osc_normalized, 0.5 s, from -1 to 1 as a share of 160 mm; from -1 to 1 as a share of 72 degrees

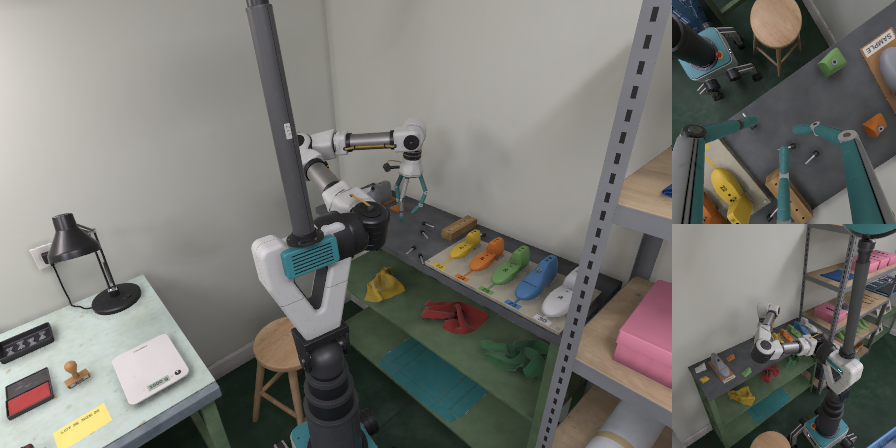R 284 -499 106, 7 5 -100, 56 -83 0, 50, tips 0 -51 199, 19 11 199, -19 11 200. Base. Camera -764 304 813, 78 -39 -49, -49 -87 -9

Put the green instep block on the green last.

[0.632, 0.204, -0.238, 0.017, -0.005, -0.207, 0.43, 0.000, 0.000, 0.000, 0.000, 0.000, 0.000, 0.000, 0.000, 0.000, 0.000, 0.000, 0.000]
